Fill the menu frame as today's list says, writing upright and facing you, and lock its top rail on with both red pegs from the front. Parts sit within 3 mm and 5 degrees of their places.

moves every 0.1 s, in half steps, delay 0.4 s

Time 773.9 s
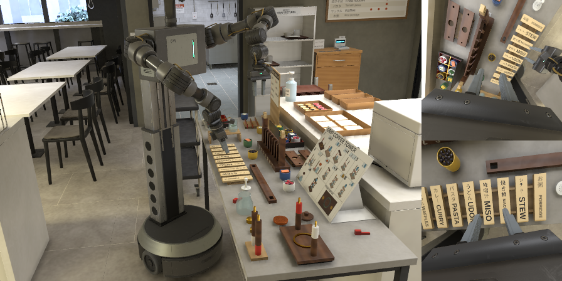C520 R516692717532595506522499402048e462589673 L561623740500600500404500470034e578530794

R500500500
hold
hold
hold
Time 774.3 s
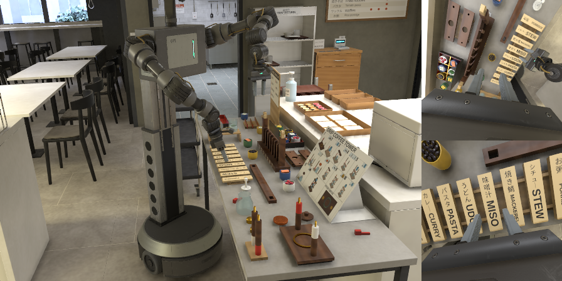C520 R516704720533594505513500401048e462599677 L561623740500600500404500470034e578530794

R504512500
R508526500
R510536503
R514538503
R512532503
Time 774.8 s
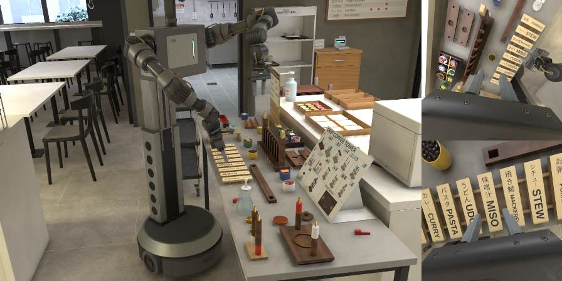C520 R516704720533594505513500401048e461599677 L561623740500600500404500470034e578530794

R508524500
R504514500
hold
R500500500
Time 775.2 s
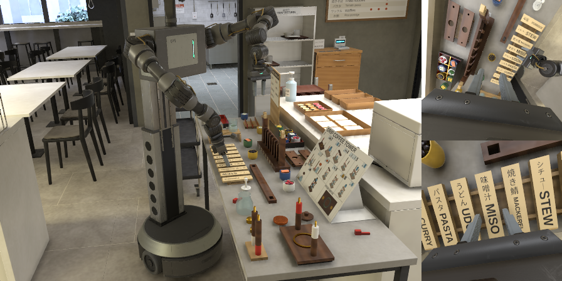C520 R518711721533594505513501401048e462604681 L561623740500600500404500470034e578530794

R500498500500500500460
R500498500500500500460
R500500500500500500460
R500500500500500500460
R500500500500500500490
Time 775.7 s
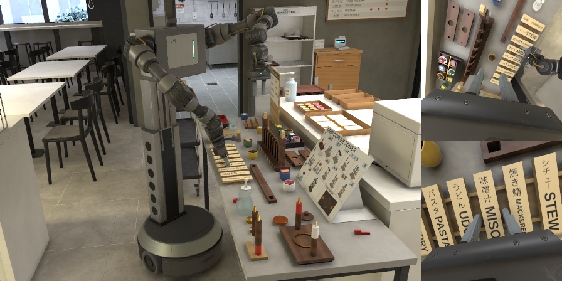C520 R519714721533594505513500401048e463606683 L561623740500600500404500470034e578530794

R500500500498500500490
R500500500498500500490
R500500500500500500500
hold
hold
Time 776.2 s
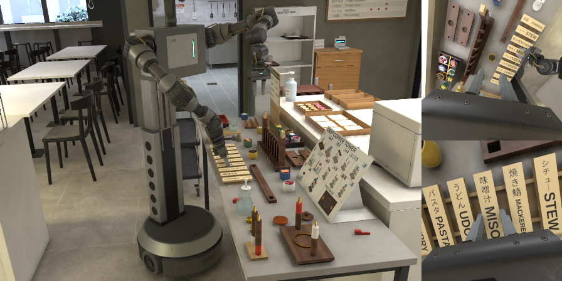C520 R519713721533594505513500401035e463606683 L561623740500600500404500470034e578530794

hold
hold
R500474500e506476490
R502446506500500498500
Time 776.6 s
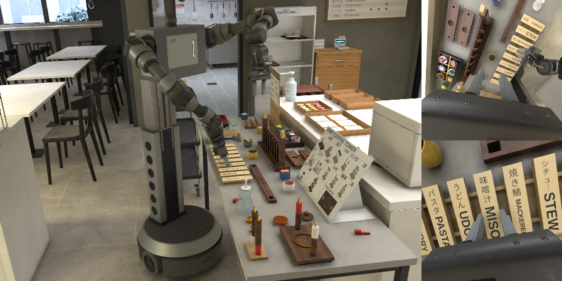C520 R519713721533594504513500401035e463606683 L561623740500600500404500470034e578530794

R518434535503498486500
R533440570505498472500
R543448590508496464500
R547456593510496460500
R552458583510496458500
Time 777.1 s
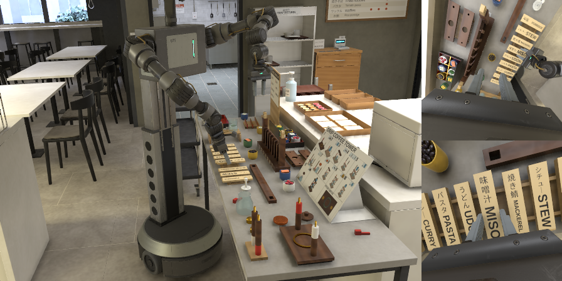C520 R520706722534594504513500401035e464602681 L561623740500600500404500470034e578530794

R553456563510496458500e491532516
R556452547510496460500e485534513
R557450531508496460500e475540511
R559446519508498458500e473542513
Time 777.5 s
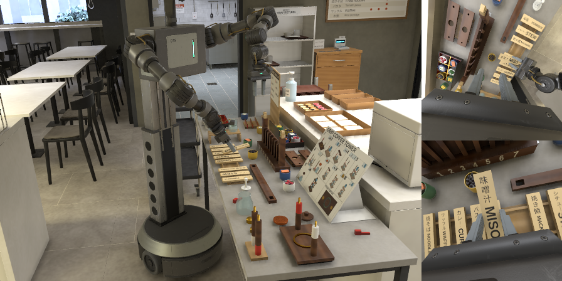C520 R529696740556582511516502401035e464603682 L561623740500600500404500470034e578530794

R560444509508498456500e483532513
R560442501508496458500e493520514
R558442497508496458500e497516516
R550444493510496458500
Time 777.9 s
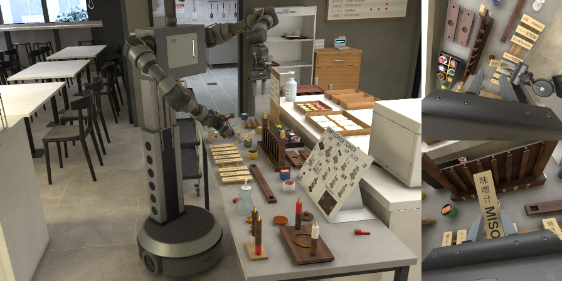C520 R540686748576563517519503402035e461610685 L561623740500600500404500470034e578530794

R543446490510496458500
R533446488508496458500e481536521
R525448485508498458500e477540525
R513454481510498460500
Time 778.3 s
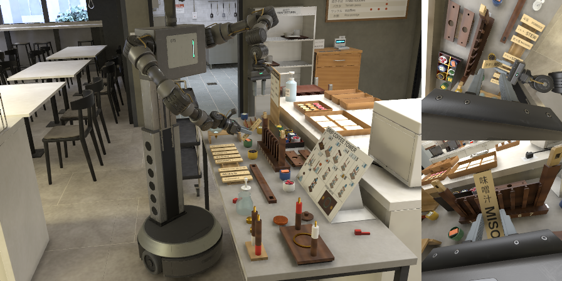C520 R552675749590538522522503403035e459614688 L561623740500600500404500470034e578530794

R505456480510498460500
R497460478510498460500
R493462476508496460500
R493460476508496460500
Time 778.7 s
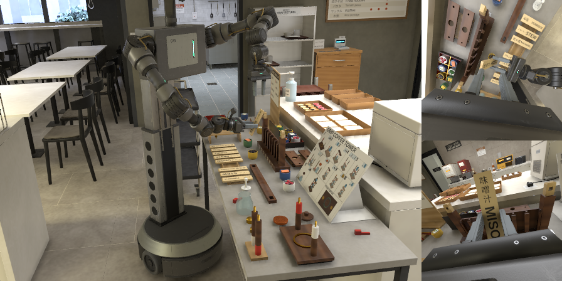C520 R559664746596509526526502403035e456621692 L561623740500600500404500470034e578530794

R499462482508498464500
R514472495505500476500
R530482506503500490500
R526492507
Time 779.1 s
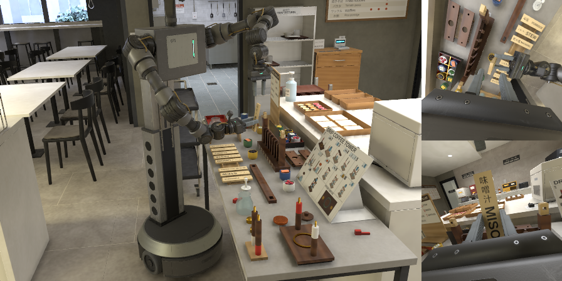C520 R558656741594481528529501404035e453627698 L561623740500600500404500470034e578530794

hold
hold
hold
hold
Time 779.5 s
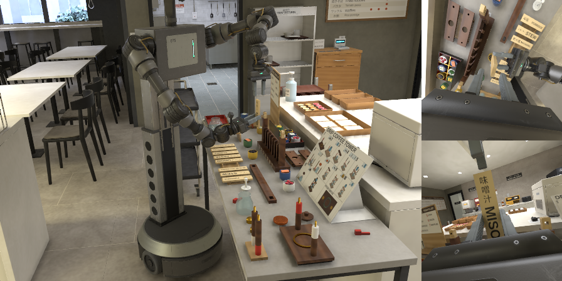C520 R562650740590467528529500404035e455631708 L561623740500600500404500470034e578530794

hold
hold
L500526500
R500500500 L498550500
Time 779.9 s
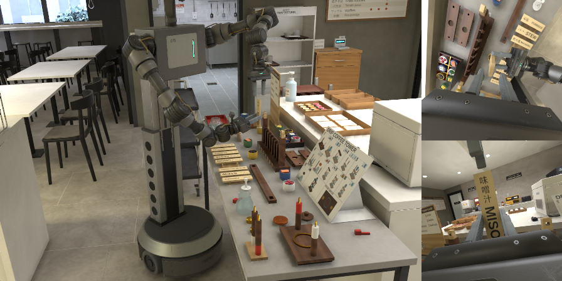C520 R562650740590467528529500404035e456631708 L561623740500600500404500470034e578530794

L498560500
L500550498500502500500
L500530500
hold
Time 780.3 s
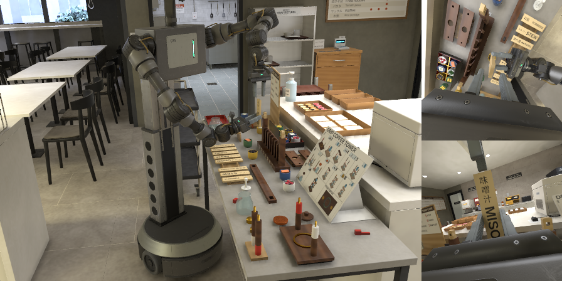C520 R562650741590467528529500404035e456631708 L561627740500600500404500470034e579531793

hold
L498500500500500500466
hold
hold
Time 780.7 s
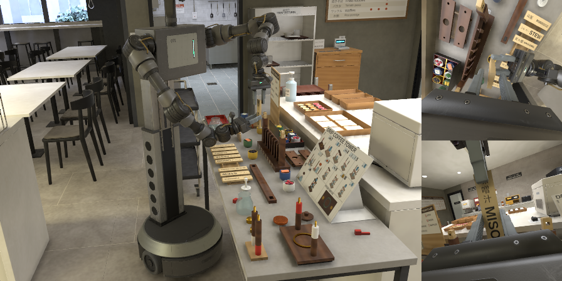C520 R562651740590467528529500404035e456631708 L561635740500600500404500471034e580538791

hold
hold
hold
R500500500500500500513
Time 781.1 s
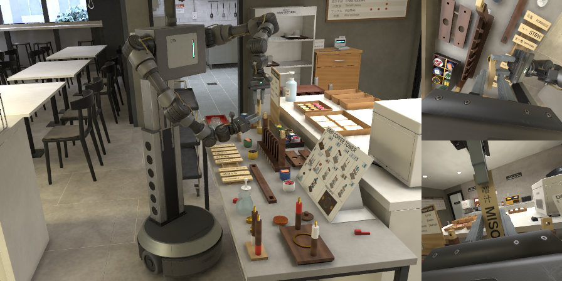C520 R562650740590467528529500404035e456631709 L561635740500600500404500471018e580539791

hold
hold
hold
R496498500 L504498502
R474498493 L519498513
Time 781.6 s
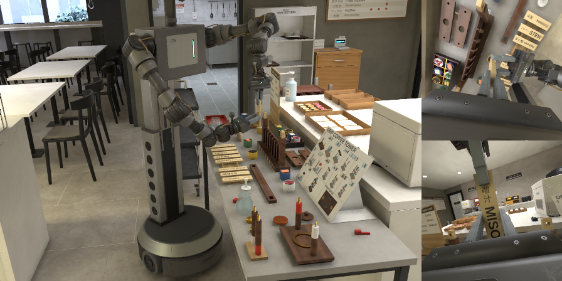C520 R562650740590467528529500404035e456631709 L561635740500600500404500471008e579539791

R454500490500500504500 L537498528
R462506500497500518500 L541494556500504500500
R483510519492502530500 L534490584500510500500
R498510530490502538500 L527484601500512500500e529480596
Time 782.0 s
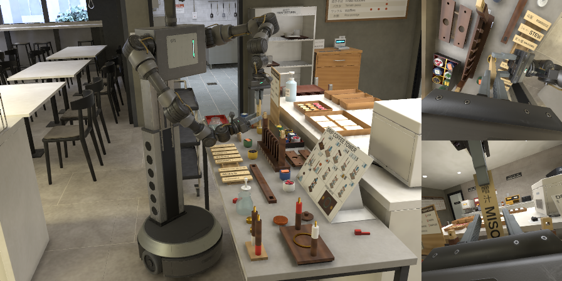C520 R562650740590467528529500404048e456631708 L562635740500600500404500471008e580539791

R502514536490502540500 L523480607500512500500e525478601
R504514534492502540500 L523474605500512500500e519476605
R502516532492502540500 L523472599500510500500
R499520528490502542500e529454477 L527474599502510500500
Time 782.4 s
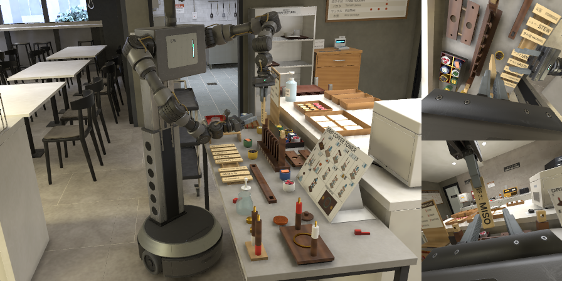C520 R556652741594481527528501404048e452627696 L569634753500600500403500475008e585538803

R495524526490504542500e531456484 L527486596502510500500
R489530523490504540500 L522526573500508500500
R483536523492502540500 L514566547500506500500
R477542517492502540500 L507588520
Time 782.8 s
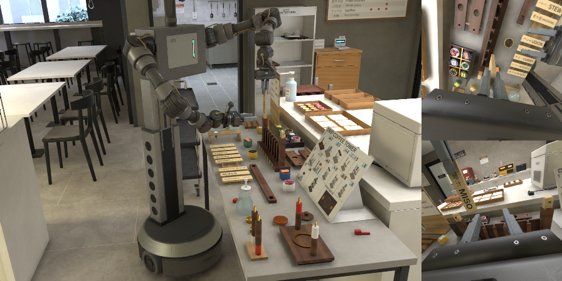C520 R556655748596510526526503403048e455618688 L574628774500600499401500483008e589533824

R471548511492504542500 L504590504e512572495
R462554508490504542500 L500574498e508564490
R451558510492504540500 L498552500
R441560513492502540500 L498526500
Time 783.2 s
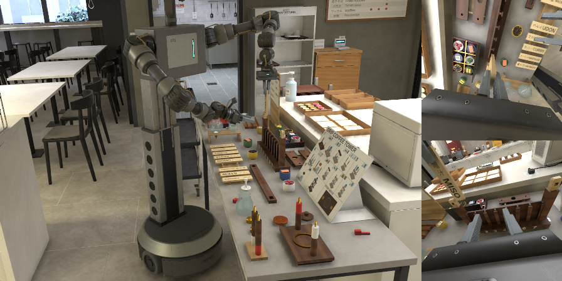C520 R553662753590538522523503403048e460611686 L578636788500600500401500489008e590537840

R433560515490502542500 L498508502
R423560516490504542500
R415562518490504542500
R407562519492504542500
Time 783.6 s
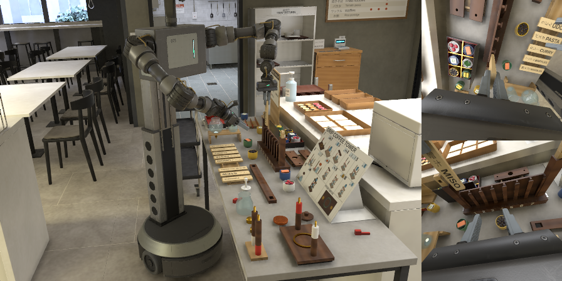C520 R544674755574565516518503402048e463609686 L578650788500600500401500489008e592550838

R401562521492504540500
R403566523492504538500
R415568520492502534500
R445564513495502522500
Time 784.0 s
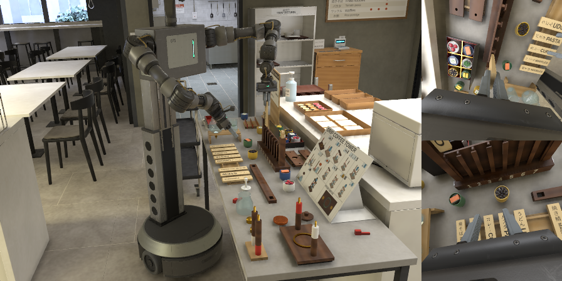C520 R530685758556582510516502401048e464612691 L578650788500600500401500488008e592550838

R478552505497500510500
R496530500
hold
hold
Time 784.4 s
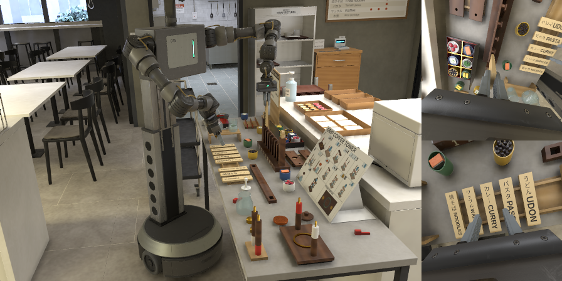C520 R512698762535594505513500401048e463621699 L578650788500600500401500488008e592550838

R498500500
hold
hold
R500500500
hold
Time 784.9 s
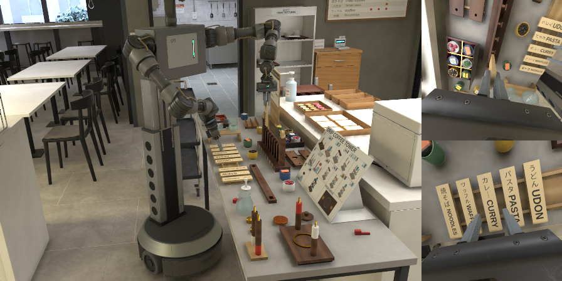C520 R510704763533594504513500401048e462623702 L578650788500600500401500488008e592550838

hold
R504512502 L500516500
R508526502 L500534500
R512536503 L502546500
R514538503 L502552500
R510534501 L500572500
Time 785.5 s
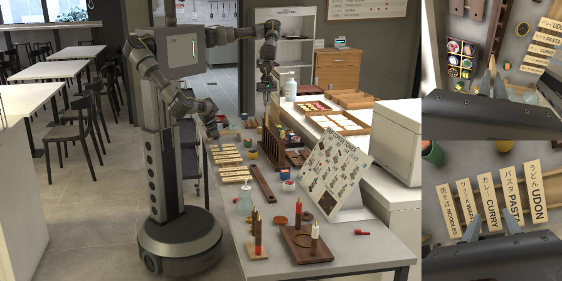C520 R510704763533594504513500401048e462623702 L578650788500600500401500488008e592550838

R508526500500500500460 L498588502
R504512500500500500460 L498586500
R502504500500500500460 L500570500e496554494
R500500500500500500490 L500546500e496542500
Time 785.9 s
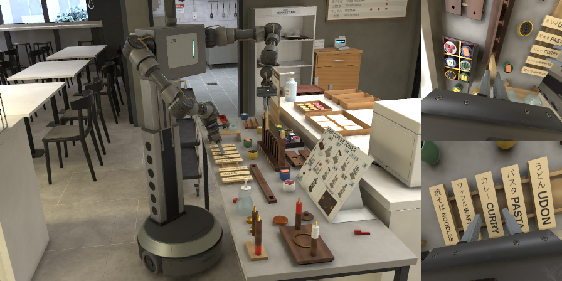C520 R513710763533594504513500401048e462624704 L578659788500600500401500488008e593556836

R500500500500500500490 L500528500500500500518
R500500500500500500490 L500510500
hold
hold
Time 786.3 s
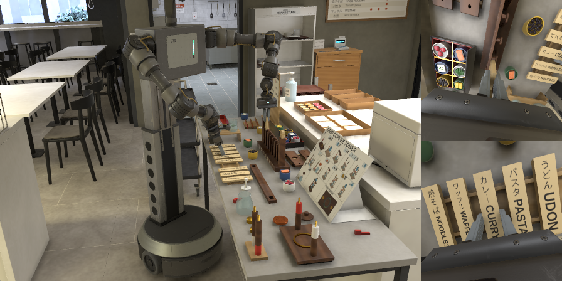C520 R514713763533594504513500401035e462625706 L578677788500600500401500489008e592570833

hold
hold
hold
hold
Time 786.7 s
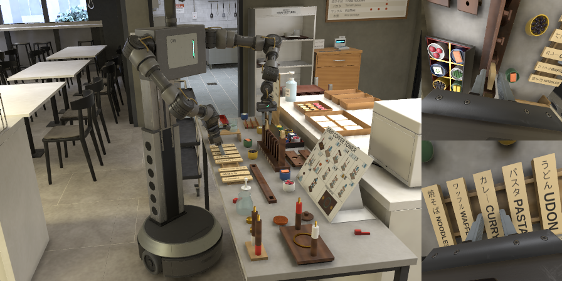C520 R514713763533594504513500401035e462625706 L578679788500600500401500488026e592571833

R500474500 L500472500
R504446500502500496500 L498444498500498500508
R530430500505498484500 L492414492
R556432501505498472500 L483402483500496500500
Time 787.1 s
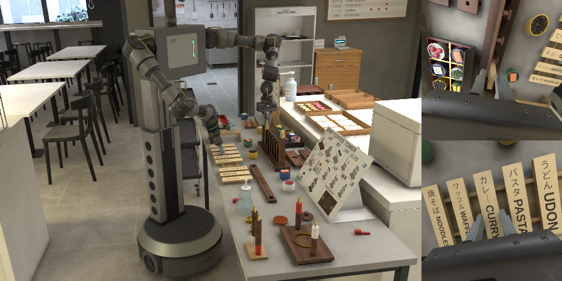C520 R514713763533594504513500401035e462625706 L578679788500600500401500488026e592571833

R574438500508498464500 L472400465500494500500
R578446500508498460500 L465410448500492500500
R578450498510496458500 L463416432502490500500e495442432
R576452494510496458500 L466422422502490500500e492442423
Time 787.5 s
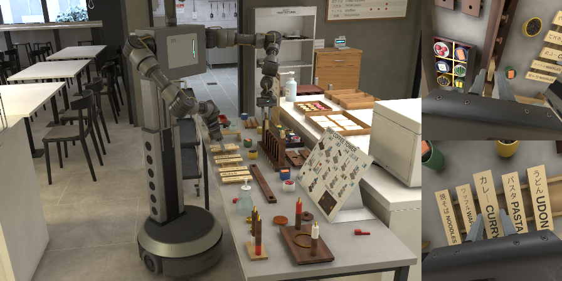C520 R516705763537593506513501401035e463623702 L578669787500600500401500488034e592565835

R571452488510496458500 L468424414500490500500e486446421
R563454483508498458500 L470430412500492500500e482450423
R551458479508498458500e485506489 L474434413500492502500e470436416
R545458472508496458500e462530490 L474434411502492500500e464434416
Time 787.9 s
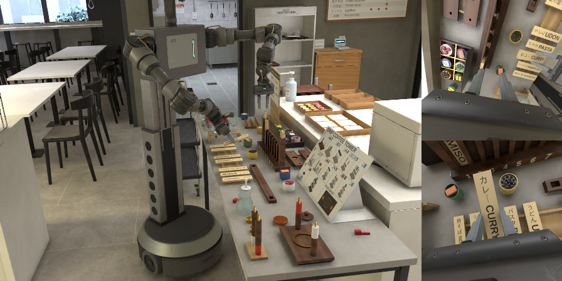C520 R533692763562578512516502401035e466614696 L571648776500600500402500481034e592550824

R532462460508496458500e447540485 L477440409500492500500e462450420
R521462451510498458500e451534487 L476450413500494500500
R515462447510498456500e446536489 L484464427500494500500
R513462449508496456500e450534493 L489476449
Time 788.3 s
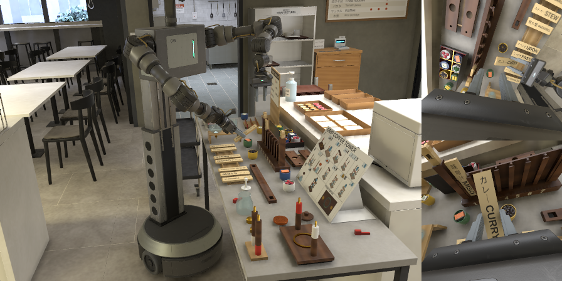C520 R545684761578560517519504402035e466613694 L566635760500600500403500476034e588542811

R510460454508496458500e462530500 L495488476
R512456463508496460500
R511454473508498460500
R513450477508498458500
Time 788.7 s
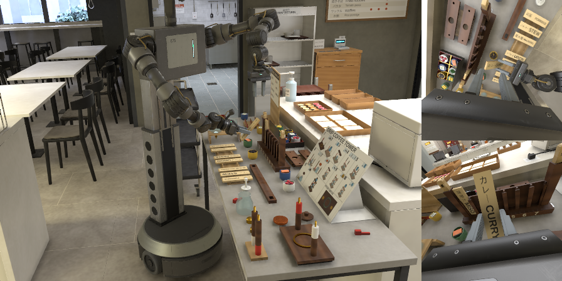C520 R550676752592534522522504403035e456620691 L561625743500600500404500471034e581534796

R515446481508496458500
R515444483510496460500
R519444487510496462500
R522448491508498464500
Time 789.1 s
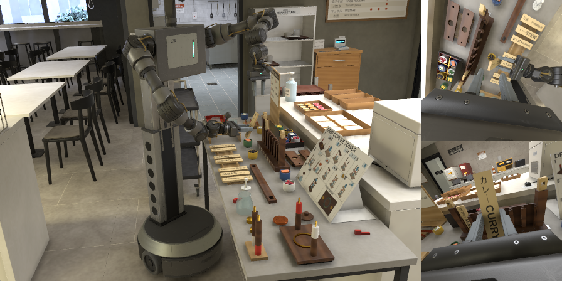C520 R552667743596505526526503403035e450625692 L561623740500600500404500471034e579533794

R532464500503498478500
R536480508502500492500
R528490507
hold
